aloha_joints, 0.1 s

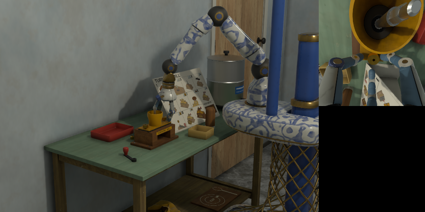R joints -34 36 6 107 -8 33 69, 426 291 103, 6 3 -100, 91 -40 5, 46, tips 0 -31 146, 27 15 146, -27 16 146. Torso joints 528. Base. Camera -855 2074 750, 57 -78 -26, -80 -60 0
[-0.593, 0.625, 0.110, 1.872, -0.147, 0.583, 1.212, 0.32, 0.000, -0.031, 0.146, 0.027, 0.015, 0.146, -0.027, 0.016, 0.146, 0.528, 0.000, 0.000, 0.000]

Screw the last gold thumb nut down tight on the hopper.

[-0.526, 0.655, 0.153, 1.817, -0.152, 0.665, 1.081, 0.32, 0.000, -0.031, 0.146, 0.027, 0.016, 0.146, -0.027, 0.016, 0.146, 0.528, 0.000, 0.000, 0.000]
